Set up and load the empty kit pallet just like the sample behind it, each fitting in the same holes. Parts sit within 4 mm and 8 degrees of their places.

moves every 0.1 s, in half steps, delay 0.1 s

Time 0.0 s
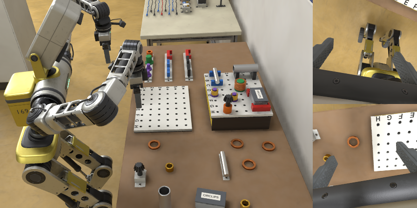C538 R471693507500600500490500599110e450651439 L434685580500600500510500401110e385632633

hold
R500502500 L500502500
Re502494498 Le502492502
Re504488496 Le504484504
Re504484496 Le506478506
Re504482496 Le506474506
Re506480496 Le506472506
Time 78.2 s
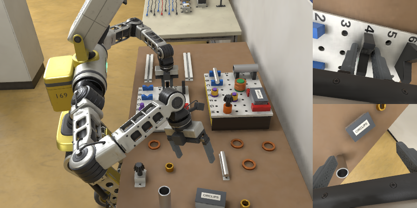C538 R520692423530594483578466447110e445667400 L500739584500600500600500498026e461679644

L501390512502500498500
L498388532504500496500
L495398562506500494500
L493412593508500492500
L490426617511500487500
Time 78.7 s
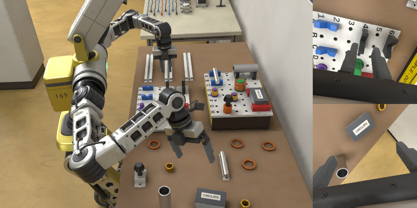C538 R520692423530594483578466447110e445667400 L500712591504600502600497498026e457669648

L489440629513500485500
L489452635515498485500
L491460637515498485500
L491468637515500485500
L491476635515502487500
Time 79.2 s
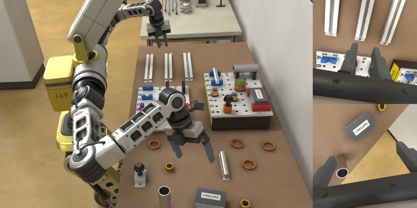C538 R520692423530594483578466447110e445667400 L497696625517598514599484497026e432666657

L492484613513502489500
L494492580510500491500
L496496546506500494500
L499500518
hold
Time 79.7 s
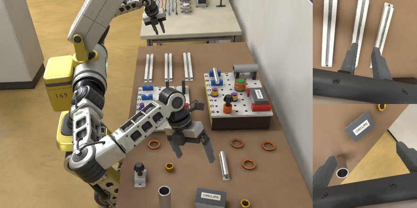C538 R520692423530594483578466447110e445667400 L495692651526594522597475494026e417667658

hold
hold
B499500504
B495500516
B490500532
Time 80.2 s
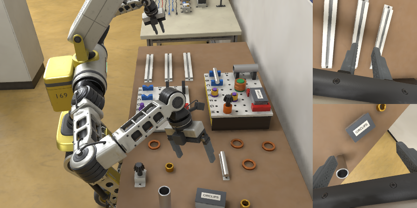C538 R521692424530594483578466448110e445667400 L494693652526594523597475495026e416667658

R498498502 L496498502 B485499547
R500498502 B481499559
R502500502 L498500500500498500500 B479499566
L498500500 B478499569
B479499566
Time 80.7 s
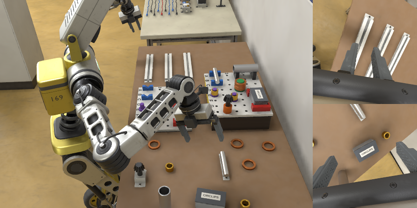C538 R530692446533594490587466465110e460666406 L458692664520594528596475515026e384667655

B482499559
B485499548
B490499533
R500500498 L502500500 B495500516
R500502496 L506500500
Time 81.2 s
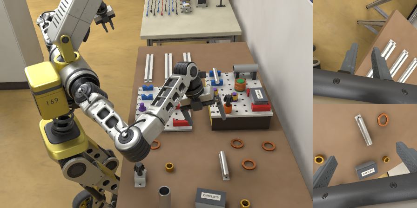C538 R535692467534594496592465481110e474666416 L424692668515594531591475532026e350667645

hold
hold
L498500500
L498500500500502500500
hold
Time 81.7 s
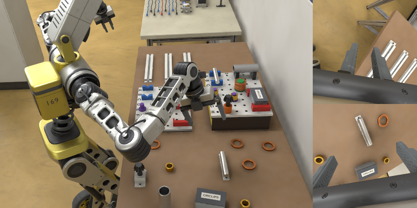C538 R535692467534594496592466481110e474667416 L425692668515594531591475532026e350667645

hold
R497506516500500506460
R492514538501500512460
R486530573503500522465
R479544601504500530500
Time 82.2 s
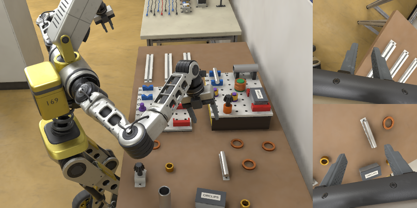C538 R533694472528596496594471481069e476665418 L425692668515594531592475531026e349667644

R478552613504498534500
R478554607506498534500
R482544581505500526500e543480554
R487530549503502516500e524488533
R490512507500514506500
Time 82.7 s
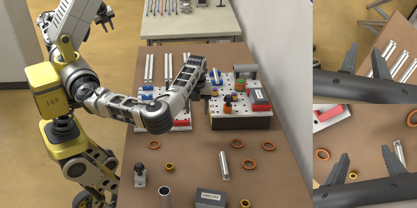C538 R528707498501600499598498481060e492657434 L425692668515594531592475531026e349667644

R486502471498530502500
R476498433496554502500
R469500406494576502500
R464502394494588502500
R462502392498592502500
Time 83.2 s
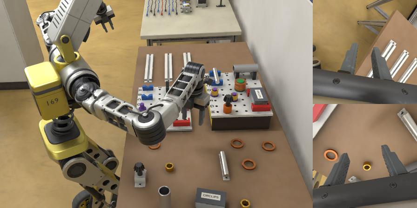C538 R522708483497600497579500438060e486661427 L425692668515594531592475531026e350667644

R462502392500592500500
R462504390500592500500
R462506392498592502500
R462506392498592502500
R462506392500592504500e410526471
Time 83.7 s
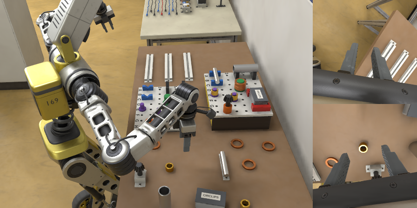C538 R512709454495600500505501400060e464674411 L425692668515594531592475531026e350667644

R460506392500592508500e411496475
R460506392503592512500e415472481
R460506394509592514500e415450485
R460506398517592517500e423434492 Le498500500
R463502400523590519500e438440499
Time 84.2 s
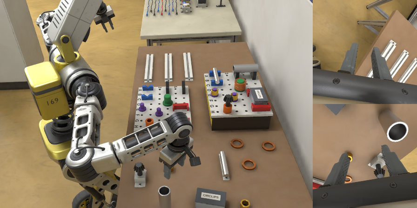C538 R501711425490599513427501432060e440671405 L425692668515594531592475531026e350667644

R467502404531588516500e452468503
R471504411539584512500e464500502
R478504433534564506500
R488504457526540503500
R495504480512520501500
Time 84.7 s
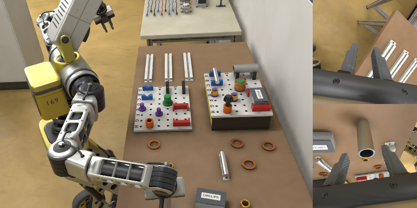C538 R494712403499588547400501497060e428665405 L424692668515594531592475531026e349667644

hold
R500500500500500500500
hold
hold
R501518512
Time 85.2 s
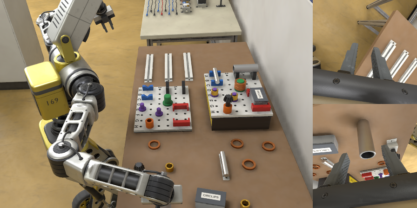C538 R494712402502586550400500503060e428666405 L425692668515594531592475531026e349667644

R501536524
R502554534
R502564540
R500566542e492520500 Le500500500
R500562538e498522500
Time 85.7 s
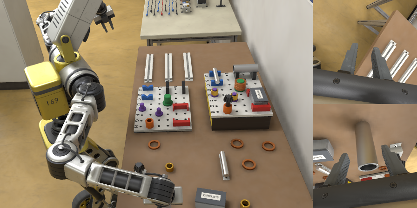C538 R494724410501587550400500502060e426668405 L425692668515594531592475531026e349667644

R501546526e500512500
R501526514500498500460e502504500
R500512506500498500460e502502500
R500504502500500500460e500502500
R500500500498500500490e500500500
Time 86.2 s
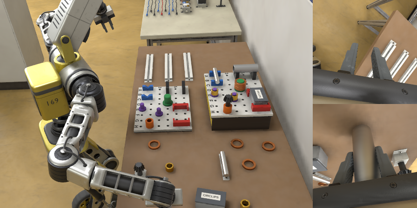C538 R494733415501586550400500502039e425671405 L424692668515594531592475531026e350668644

R500498500498500500490e500504500
R500486500500500500490e498500500
R500472508498500500500
R506462536490492499500
R512458567482482499500
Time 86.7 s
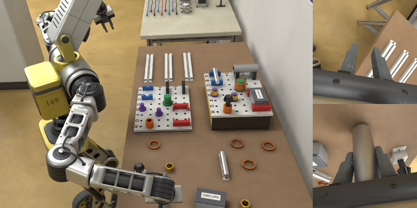C538 R494729416500588548400500501039e425670405 L425692668515594531592475531026e349667644

R519466599476472499500e524480497
R522478621470466498500e548484497 Le500500500
R523486629468466494500e568484498
R519490631468466492500e590494503
R521490629467464490500e613506510
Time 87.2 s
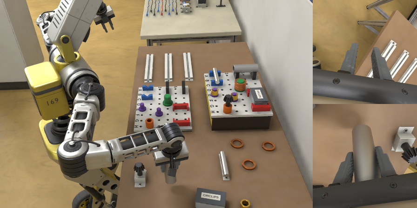C538 R499723445494597522403500474039e434665405 L425692668515594531592475531026e349667644

R521494629469464488500
R521496629471466486500
R521496629471466482500
R519496631471464480500
R519498631473464479500
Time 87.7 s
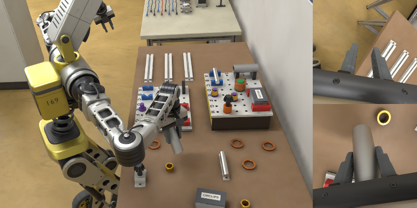C538 R505722480506599492417500444039e471669415 L425692668515594531592475531026e349667644

R517498631475464477500e630526645
R515498633477464475500e609506658 Le500500500
R513498635479464473500e585472668
R513498635479464473500e559444671 Le504504500
R513496633480464471500e533426670
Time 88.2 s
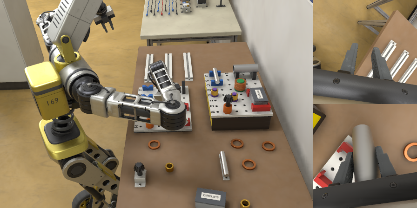C538 R509723516533591475440500420039e504672454 L425692668515594531592475531026e349667644

R511498634482464469500e505420674
R509498634484464469500e485436663
R507498636486464469500e470476652
R505498636490464466500e463500632
R503500636492464466500e452506623
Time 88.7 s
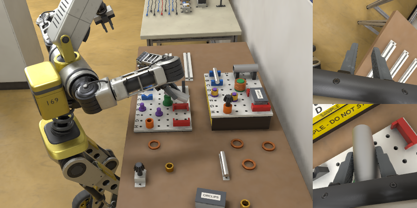C538 R512722552566572478469499405039e504657499 L425692668515594531592475531026e349667644

R501502632494464468500
R497502622496468470500
R497502592497476478500
R497502558499484486500
R499502526500492494500
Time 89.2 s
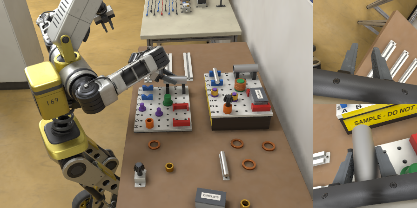C538 R512723582586552496495500400039e491660525 L425692668515594531592475531026e350667644

R500502508500496498500
hold
hold
R500508498
R500518498
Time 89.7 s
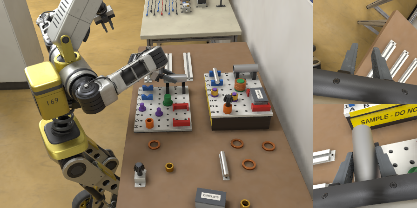C538 R512724584587550498498500400039e490661527 L425692668515594531592475531026e350667644

R500524498
R500524500
R500520500
R498516500
R498508500
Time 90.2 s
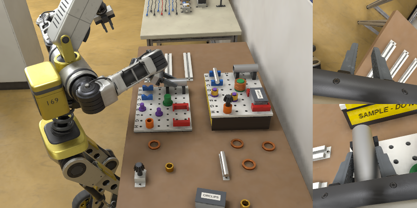C538 R512730584587550498498500400039e489665528 L425692668515594531592475531026e349667644

hold
R500500500
hold
R500502500500502500511
hold
R500502500500500500500
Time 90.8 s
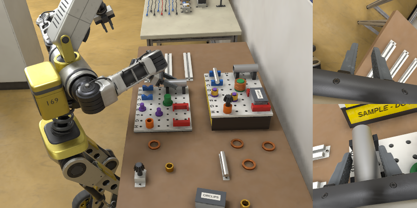C538 R512731584587550497497500400050e489666528 L425692668515594531592475531026e349667644

R500500500
R500496500
R500484500
R500464500
R500430500
R504400496
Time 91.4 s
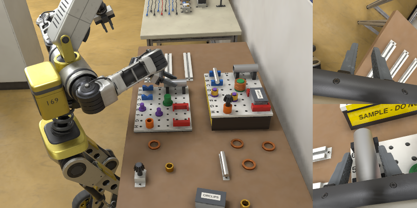C538 R512727584587550498497500400050e490663528 L425692668515594531592475531026e349667644

R517392479500500502500
R534400458500500506522
R557418435500500508500e533434412
R572436418499500510500
R579454406499500512500
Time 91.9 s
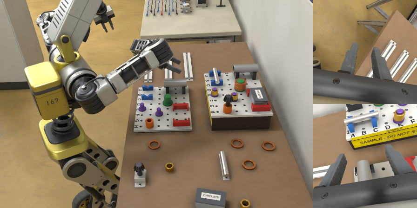C538 R519701575585553498498500400072e495646513 L425692668515594531592475531026e349667644

R583466401501502514500
R585478399501502514500
R585488399501500512500
R585496397501500512500e502506388
R585502397499500514500e494510396
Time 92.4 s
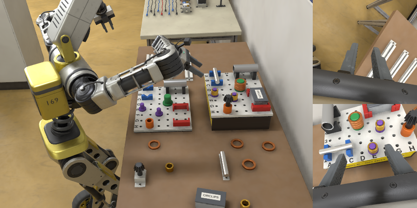C538 R541693549578563498498500400072e503642480 L425692668515594531592475531026e349667644

R585506397499500514500e491518406
R585512397501500512500e490524416
R585518397501500512500
R585524399501500512500
R583532401501500512500
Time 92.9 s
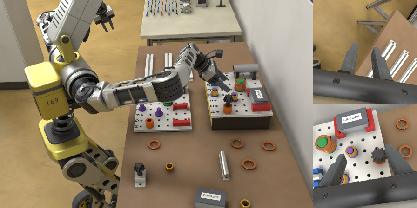C538 R564695522569572498498500400072e501647456 L425692668515594531592475531026e350667644

R583538401501500512500
R579548404501500512500e499526482
R575558408499500512500e504526496
R570572416499500510500e510532507
R560588429500500508500
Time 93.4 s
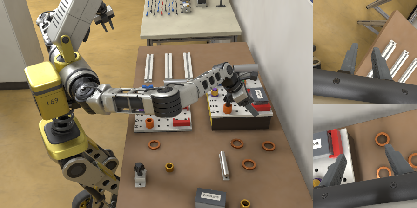C538 R586707495560580499498500400072e500655448 L425692668515594531592475531026e349667644

R541600452500500506500
R521604475
R508584494
R500556502
R500526504
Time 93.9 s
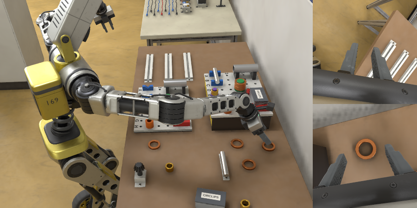C538 R596731484556583499498500400072e503666453 L425692668515594531592475531026e349667644

R500510502
hold
R498500500
hold
R500502502
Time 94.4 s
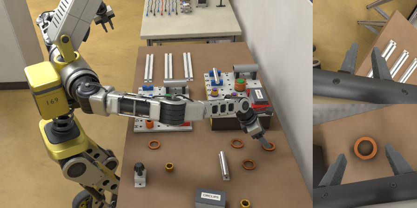C538 R596735484556583499498500400072e503668453 L425692668515594531592475531026e349667644

R504512502
R510524501500500502500
R518534499
R524536499
R518528499
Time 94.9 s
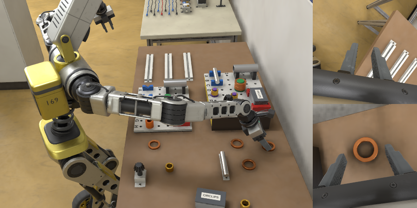C538 R598739484556583499498500400072e505671457 L425692668515594531592475531026e349667644

R512516501500500498460
R506508500500500498460
R502504498500502500460
R500502498500502500490
R500500500500500500490
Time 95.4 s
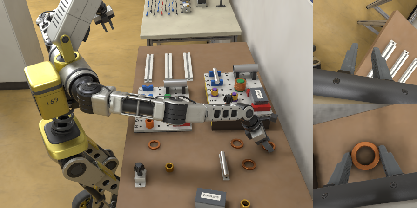C538 R601744484556583498497500400051e506675462 L424692668515594531592475531026e349667644

R500488500500500502490
R500470500
R500434500
R498402500
R490384507
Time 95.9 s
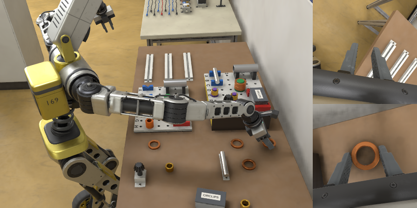C538 R601737484555583498497500400051e506671460 L425692668515594531592475531026e349667644

R477382517e484436471
R452392539e480436467
R427408556e476446463
R408430569500500500500e478454469
R400448575e483466479
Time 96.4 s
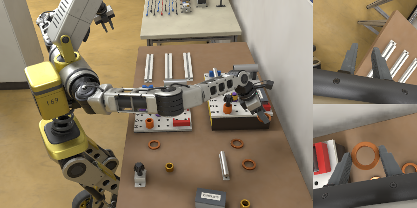C538 R591708491556583498497500400051e501656451 L425692668515594531592475531026e350667644

R394462582e490472493
R392472584e494474504
R388482586e499474516
R388488586e503474528
R388496586e508474542
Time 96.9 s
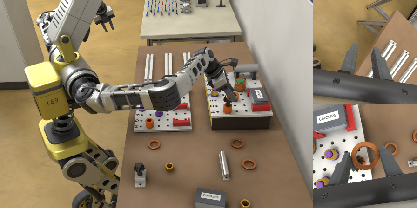C538 R563697512556583498497500400051e498648449 L425692668515594531592475531026e350667644

R388504586e511474553
R388512586e512474565
R388516586
R390526584
R392534582
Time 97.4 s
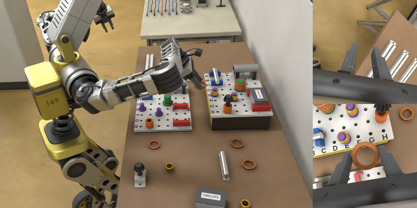C538 R533698535556583498497500400051e501641465 L425692668515594531592475531026e350667644

R396546580
R402558575e498508612
R415576563
R435588550
R462576530
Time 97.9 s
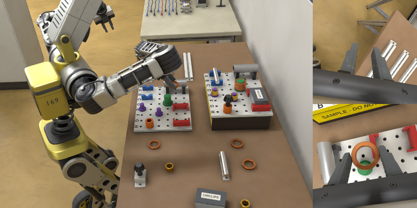C538 R506712555556583498497500400051e502643493 L424692668515594531592475531026e350667644

R483554513
R494528502
hold
hold
hold
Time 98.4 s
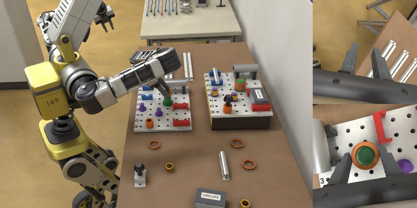C538 R501725559556583498497500400051e502650502 L425692668515594531592475531026e350667644

hold
R502512500
R502524500
R500532500
R498534500
R498536500
